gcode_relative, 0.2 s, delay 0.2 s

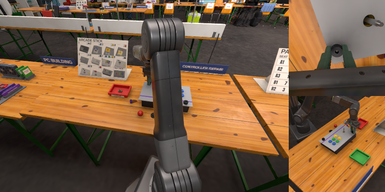R 541 315 76, 0 0 -100, -99 -11 0, 23. Base. Camera -93 39 569, 67 33 -67, 45 -90 0

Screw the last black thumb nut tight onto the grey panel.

G91 G1 X0.0 Y0.0 Z0.0 A0.0 B0.0 C0.0 S35.1
